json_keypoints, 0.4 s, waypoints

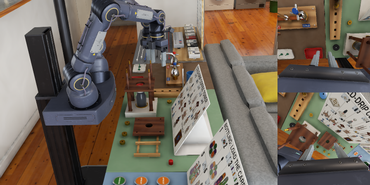R 419 2 325, 1 -5 -100, 67 -74 4, 70. L 352 334 222, -1 0 -100, -14 -99 0, 27. Base. Camera 474 -1479 933, -10 88 -46, 99 7 -7
{"right": {"points": [417.8, 8.2, 444.7, 388.5, 35.0, 322.9, 448.8, -31.2, 326.8]}, "left": {"points": [352.6, 334.4, 342.3, 348.6, 310.9, 222.4, 355.2, 357.5, 222.3]}, "base": [0.0, 0.0, 0.000]}

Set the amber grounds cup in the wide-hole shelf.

{"right": {"points": [475.0, -76.6, 466.9, 462.3, -43.0, 344.0, 486.3, -129.1, 350.6]}, "left": {"points": [352.7, 334.1, 342.4, 348.8, 310.7, 222.4, 355.3, 357.3, 222.3]}, "base": [0.0, 0.2, 0.000]}
